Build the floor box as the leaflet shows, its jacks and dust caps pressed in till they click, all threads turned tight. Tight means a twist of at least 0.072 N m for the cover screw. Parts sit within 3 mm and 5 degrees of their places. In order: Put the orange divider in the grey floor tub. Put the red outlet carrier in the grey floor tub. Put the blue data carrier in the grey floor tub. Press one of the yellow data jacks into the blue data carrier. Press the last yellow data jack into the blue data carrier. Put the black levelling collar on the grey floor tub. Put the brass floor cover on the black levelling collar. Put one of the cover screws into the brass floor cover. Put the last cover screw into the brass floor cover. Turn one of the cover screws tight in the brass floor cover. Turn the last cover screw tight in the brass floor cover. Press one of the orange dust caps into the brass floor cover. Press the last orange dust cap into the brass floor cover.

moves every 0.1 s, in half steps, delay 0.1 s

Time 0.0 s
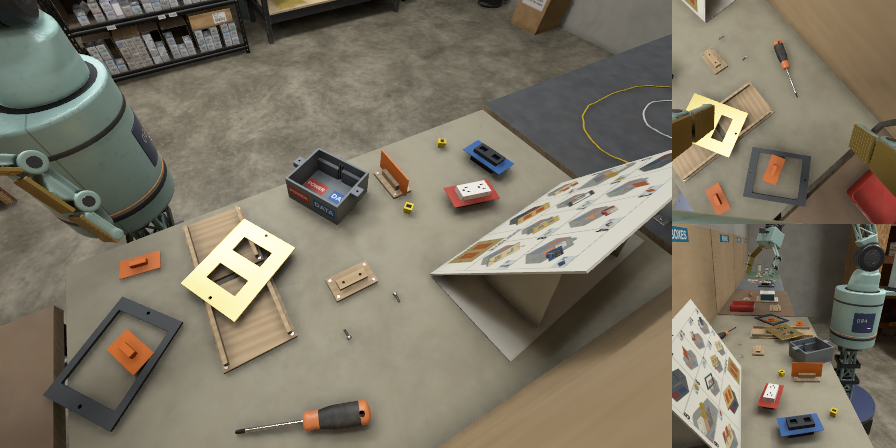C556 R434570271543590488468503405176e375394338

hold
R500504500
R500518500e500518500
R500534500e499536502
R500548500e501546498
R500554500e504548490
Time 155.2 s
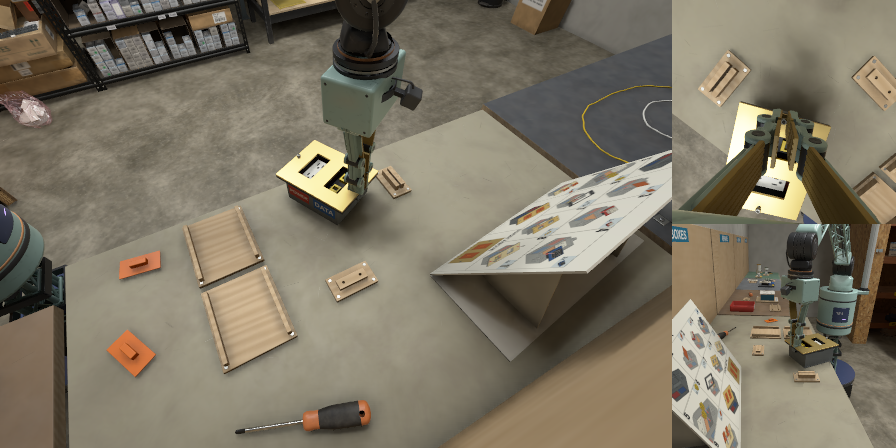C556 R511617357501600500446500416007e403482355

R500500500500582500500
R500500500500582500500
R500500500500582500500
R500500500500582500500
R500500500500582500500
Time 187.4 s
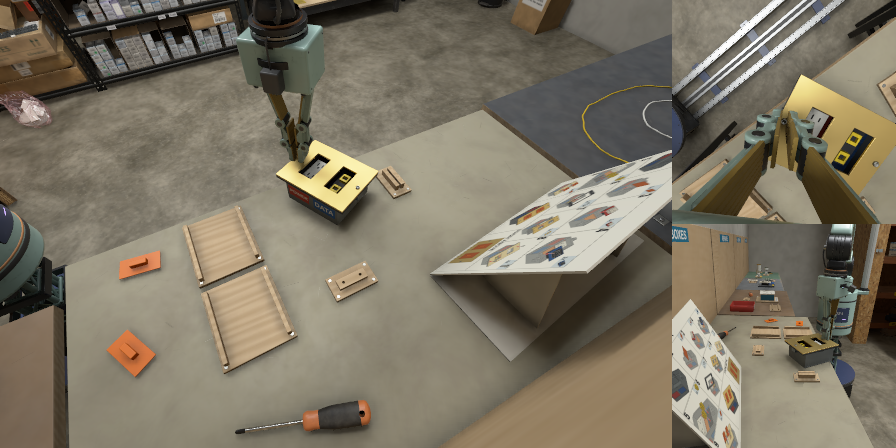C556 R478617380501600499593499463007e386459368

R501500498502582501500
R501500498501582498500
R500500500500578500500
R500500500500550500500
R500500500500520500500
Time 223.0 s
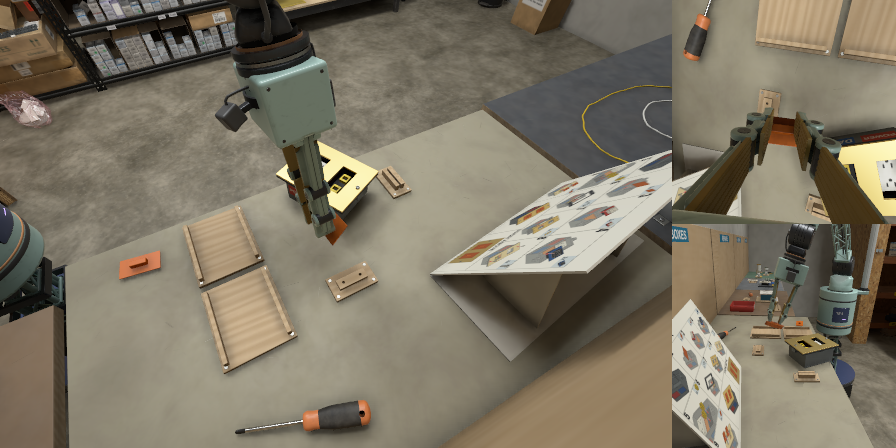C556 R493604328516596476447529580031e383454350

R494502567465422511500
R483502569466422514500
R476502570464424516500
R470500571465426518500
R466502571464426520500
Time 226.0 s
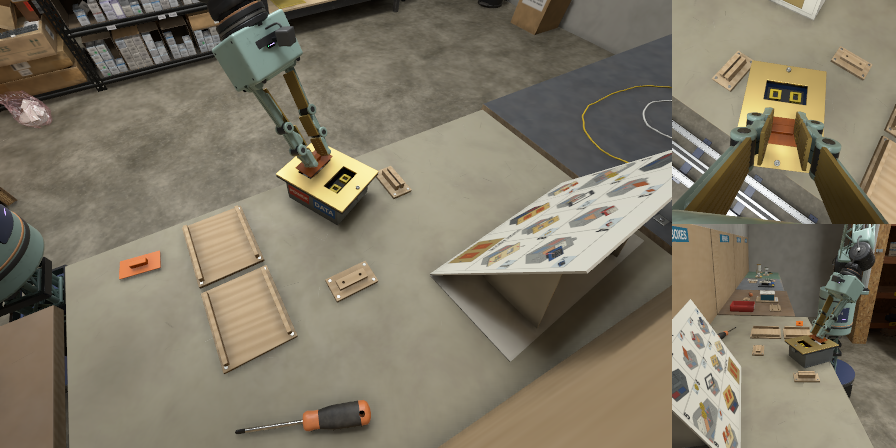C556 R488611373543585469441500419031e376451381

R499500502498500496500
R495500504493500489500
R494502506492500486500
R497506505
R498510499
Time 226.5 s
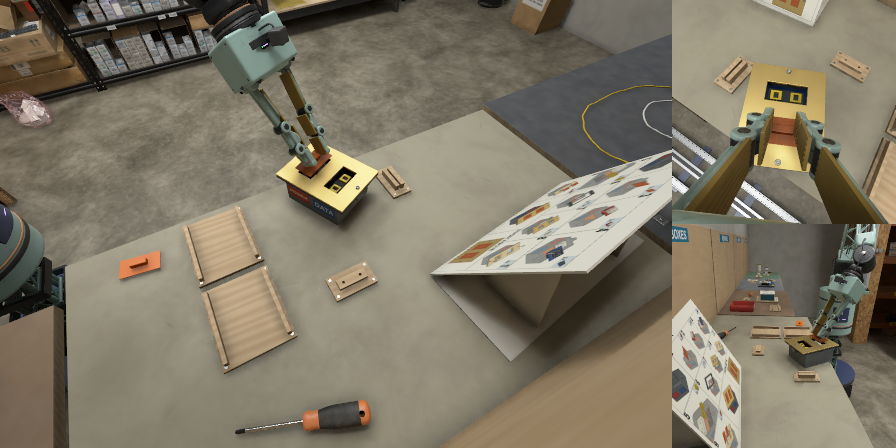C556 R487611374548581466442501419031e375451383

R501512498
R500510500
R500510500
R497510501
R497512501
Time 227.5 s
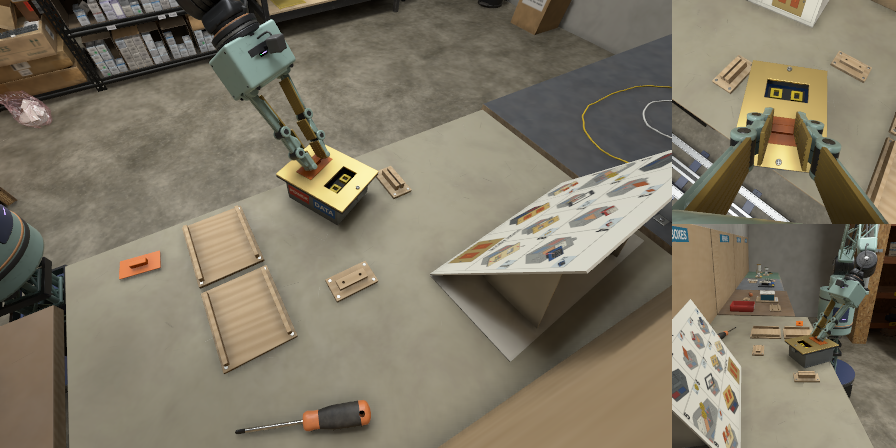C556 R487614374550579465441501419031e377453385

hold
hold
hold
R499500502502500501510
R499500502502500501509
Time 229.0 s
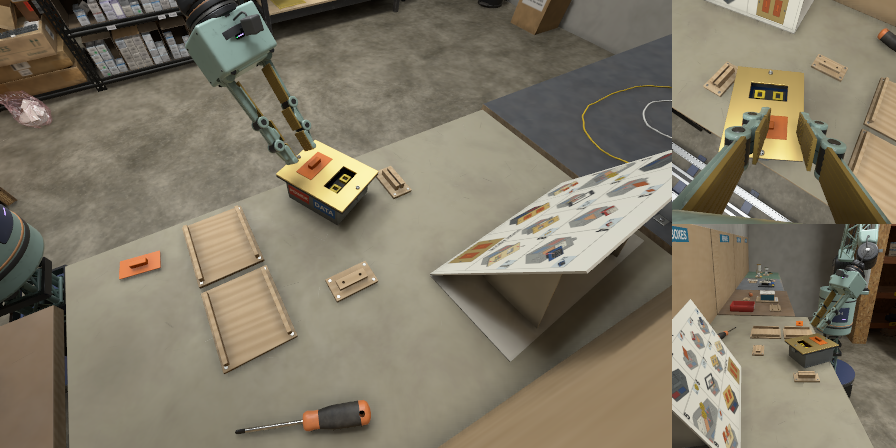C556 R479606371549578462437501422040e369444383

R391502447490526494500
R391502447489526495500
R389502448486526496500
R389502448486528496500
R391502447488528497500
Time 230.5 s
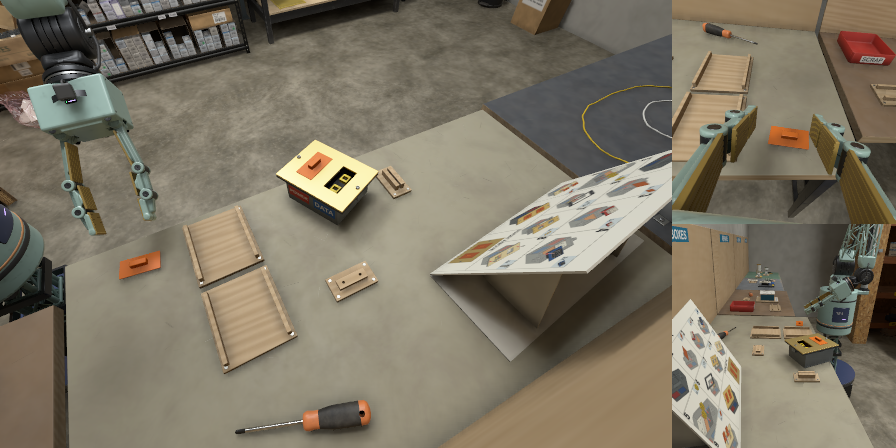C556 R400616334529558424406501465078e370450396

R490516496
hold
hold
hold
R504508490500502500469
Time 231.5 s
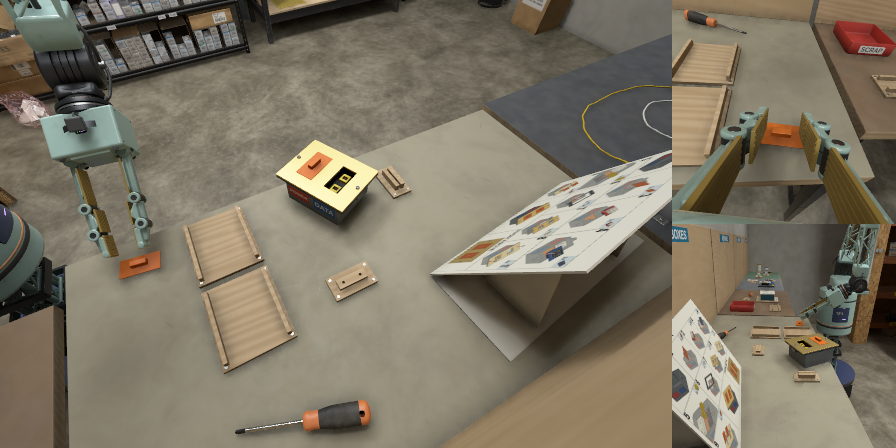C556 R399626327527557423405500468047e381460393

R502522492
R501518498
R499508502
R499502502
hold
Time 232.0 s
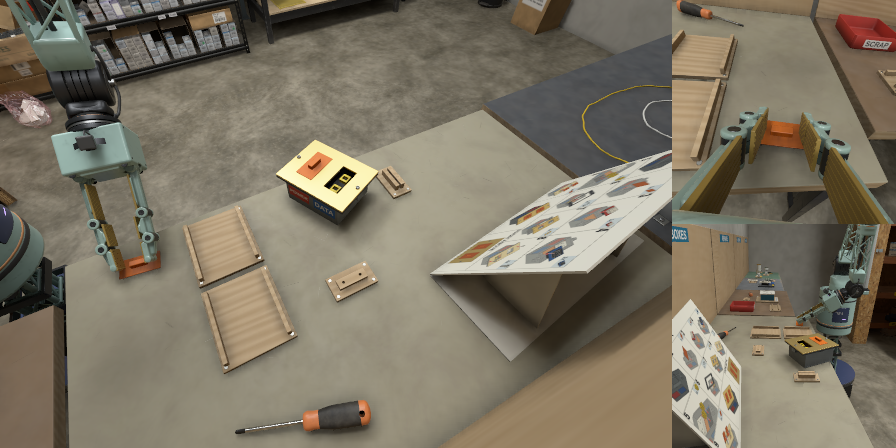C556 R400632324526557422405499468047e386466393

R500500500500500500469
hold
hold
hold
hold
hold
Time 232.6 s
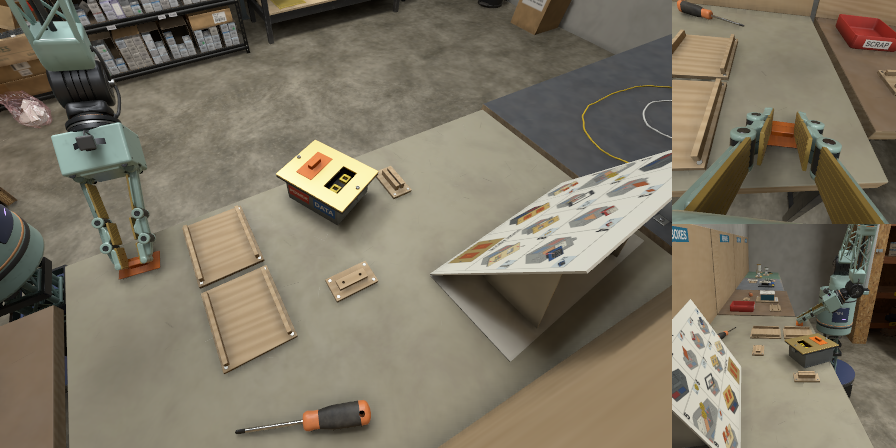C556 R400632324526557422405499468031e386466393

hold
hold
R500486500
R500468500
R498440499
R504418500501498498500
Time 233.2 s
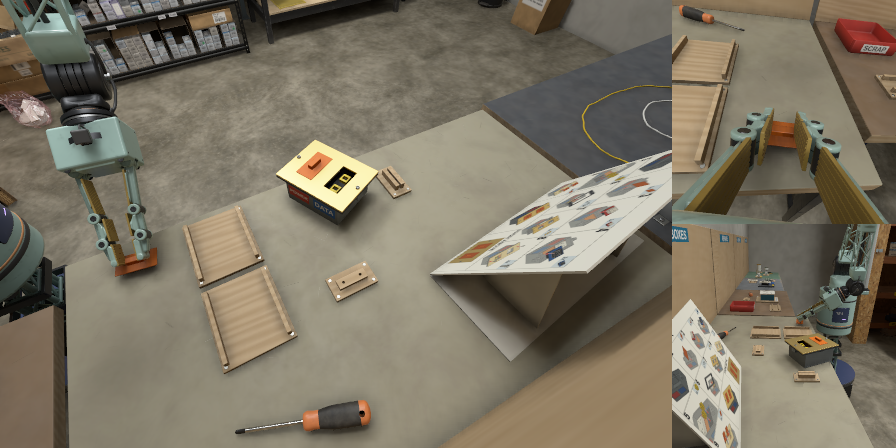C556 R400627324526557422405499467031e384463392

R529410511500496500500
R556418523500492500500
R587448535498486499500
R606474542497482498500
R617494546498478496500
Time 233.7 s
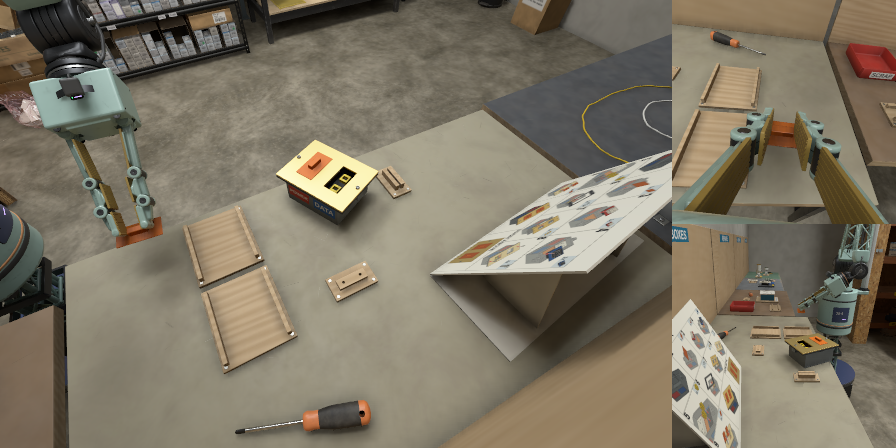C556 R413608329531559425408499461031e366443386

R616500548499476497500
R614502547500474496500
R614502547500476496500
R614500547502476497500
R614502547502476497500
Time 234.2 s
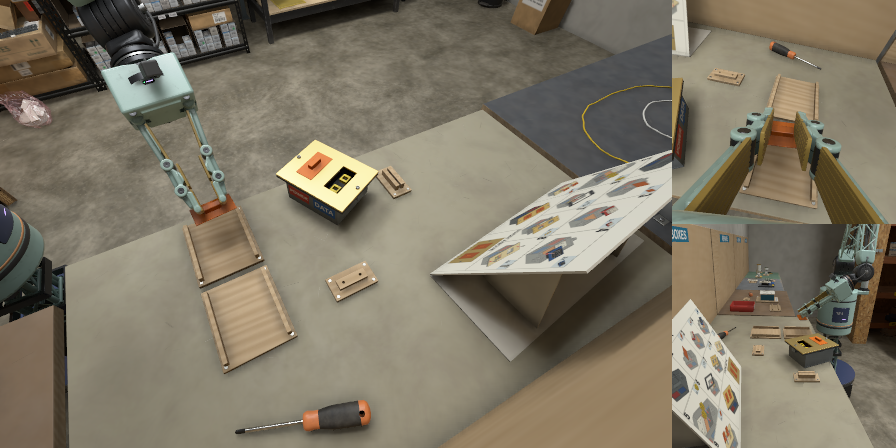C556 R444608342544557431416498446031e370447388

R615502545502474497500
R616502548502474497500
R614502547502474497500
R616502548502476497500
R614502547502476497500
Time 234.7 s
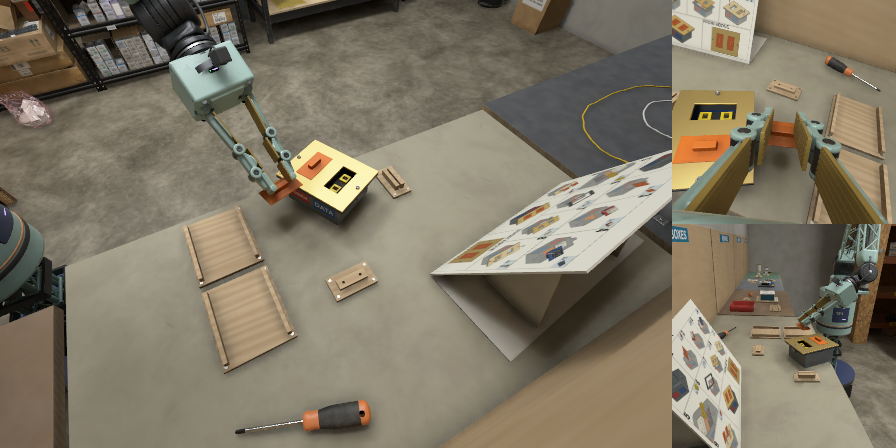C556 R474608354555558440428498431031e376453388

R611502545502476497500
R596504538502478497500
R577508531502482497500
R545516518500486496500
R517524506
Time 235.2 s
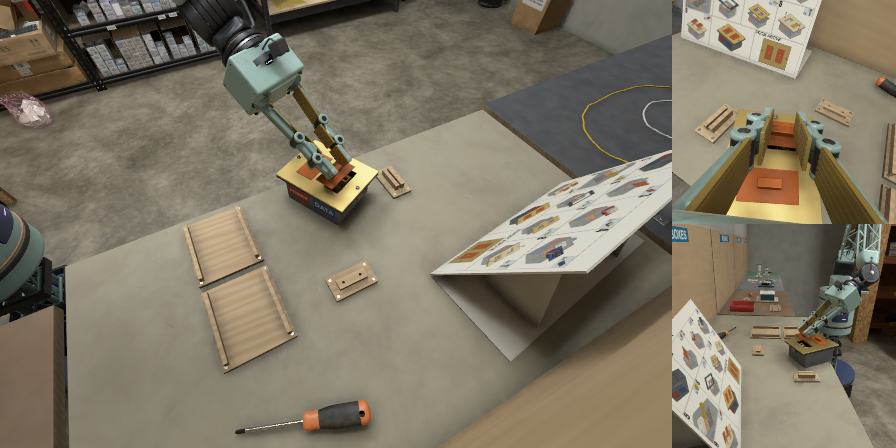C556 R498608363563559449438499422031e383460388

R503518502
hold
R498504499502500501500
hold
hold
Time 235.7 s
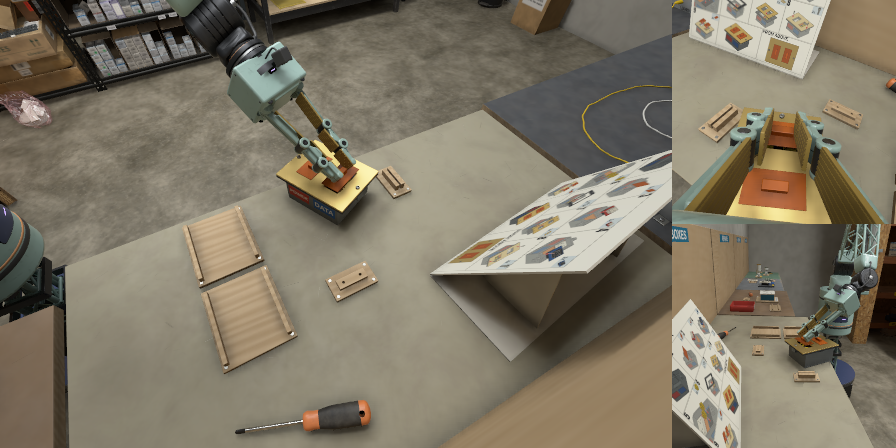C556 R500612364566557452441500419031e385463388

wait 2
R501502503
R501504506501500503500
R501508503
R499510502
R502510501
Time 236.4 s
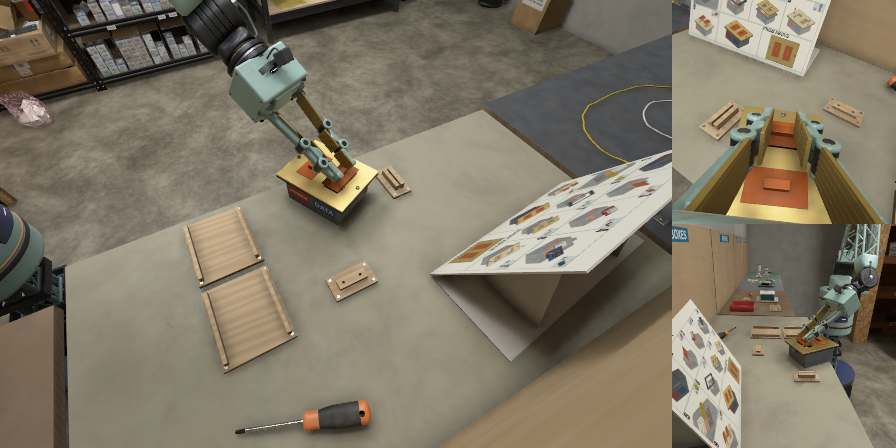C556 R500613364565559452441499419031e385463388

R502510501
R500510500
R500512500
R500516500
R502502501500500500500
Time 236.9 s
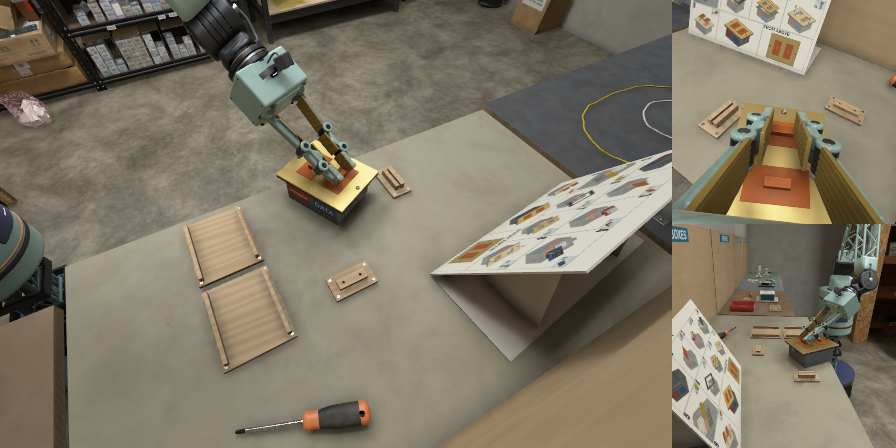C556 R500614364566558452441500419031e386464388

R500502500502500501500
hold
hold
hold
hold
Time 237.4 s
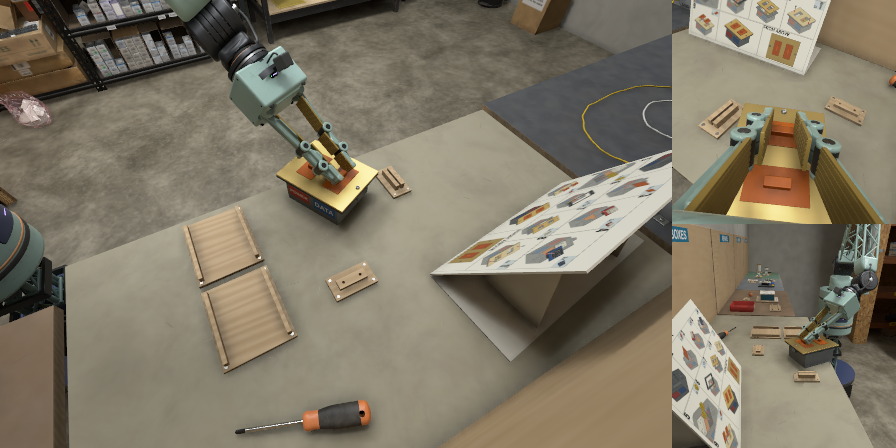C556 R500614364566558452441500419031e386464388

hold
R500504500502498501500
R500510500
R500514500
R500520500
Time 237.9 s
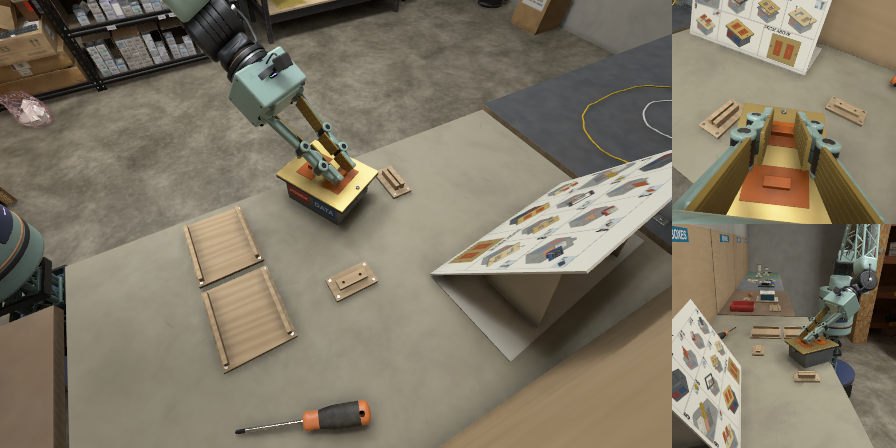C556 R500614364566558452441500419031e386464388

R500524500
R500528500502500504500
R500532500
R500534500
R502502501502500501500
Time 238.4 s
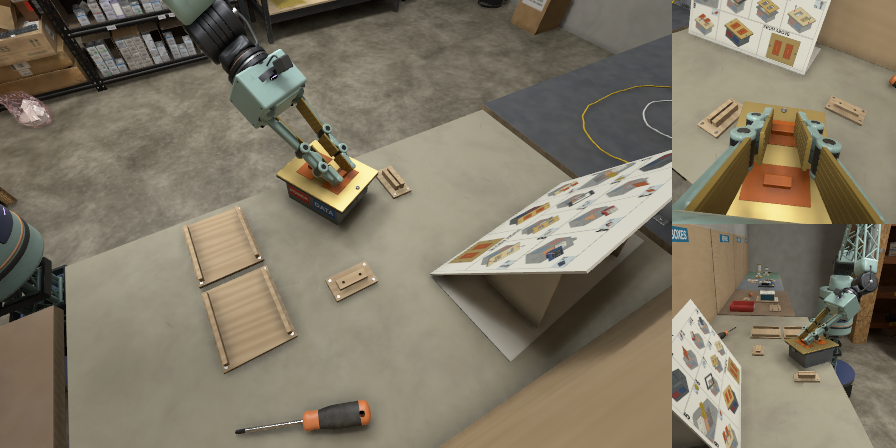C556 R500615364566557451441500419031e387465389

R503502499502500504500
hold
hold
hold
hold
R500500500
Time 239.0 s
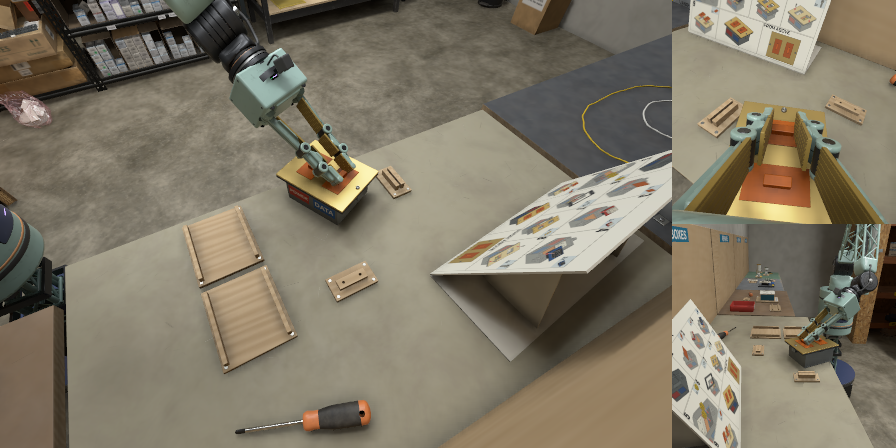C556 R500615364566558452441500419031e387465388

hold
hold
hold
R500500500500500500510
R500500500500500500509
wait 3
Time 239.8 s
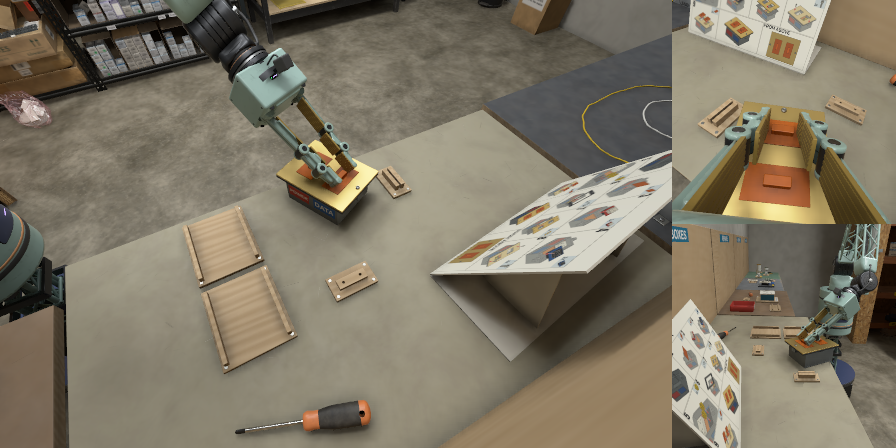C556 R500615364566558452441500419040e386465388

R500492500
R499478502502500501500
R488452509
R471428520
R459410529
R455400531499500502540
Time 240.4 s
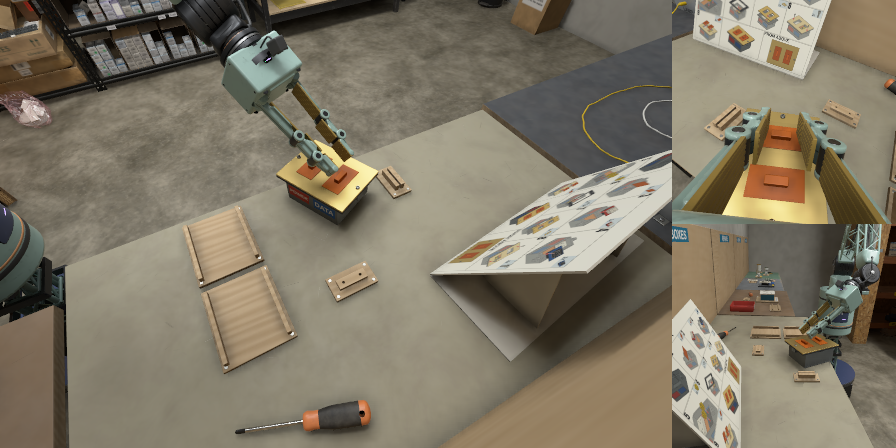C556 R497606367566558453441500419040e380457388

R456404529499502502540
R461412530499502502540
R472436523499502502540
R480460514500502500537
R491482506
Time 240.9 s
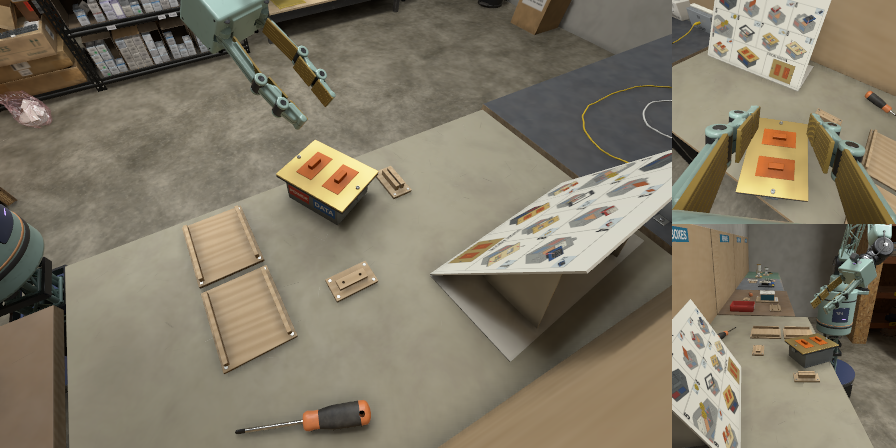C556 R487582374566559453442500419077e362440389

hold
hold
hold
hold
hold
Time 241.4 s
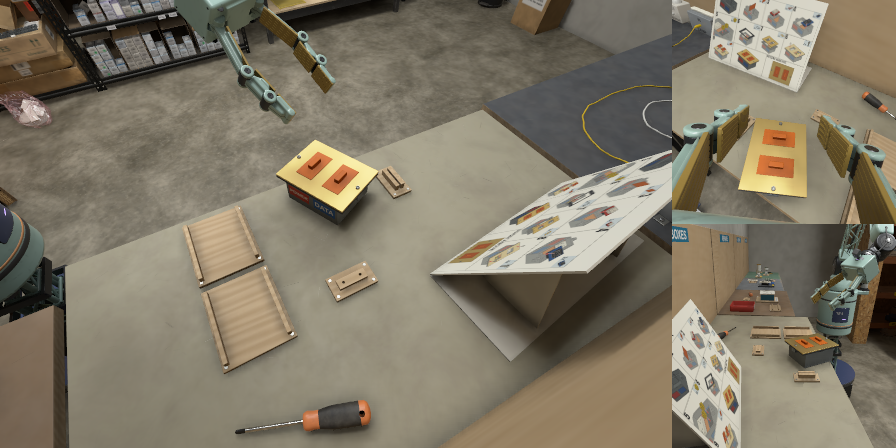C556 R486580375566558452441500419100e360439389

hold
hold
hold
hold
hold
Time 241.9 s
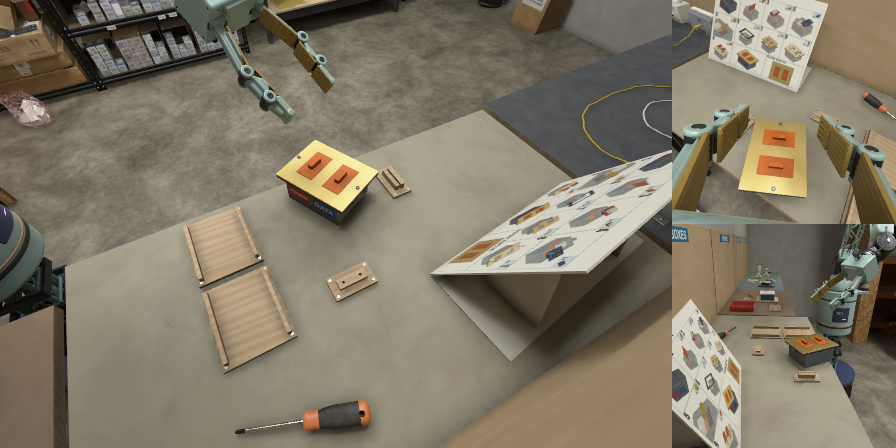C556 R486580375566558452441500419100e360439389

hold
hold
hold
hold
hold
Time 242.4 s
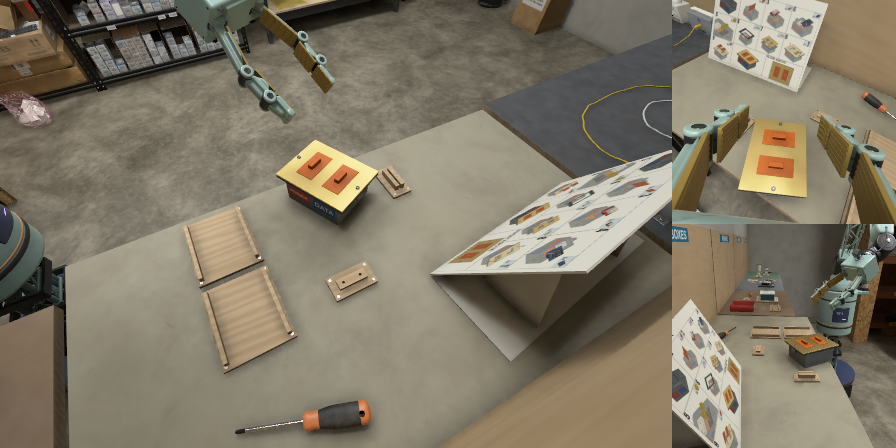C556 R486580375566558452441500419100e360439389

done
